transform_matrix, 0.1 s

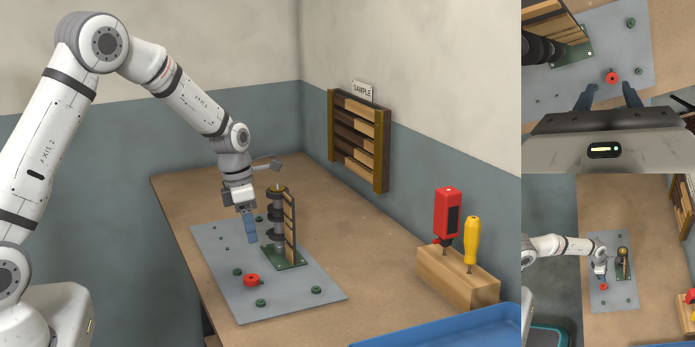R 507 310 948, 14 -8 -99, 1 -100 9, 52. Base. Camera 424 -828 1520, 9 93 -35, 99 -12 -5
matrix: 0.990 0.013 0.139 0.507 0.025 -0.996 -0.084 0.310 0.137 0.087 -0.987 0.948; gripper: 0.052
base: 0.000 0.000 0.000

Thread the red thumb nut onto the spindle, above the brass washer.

matrix: 0.997 0.064 0.044 0.503 0.065 -0.997 -0.031 0.298 0.042 0.034 -0.999 0.910
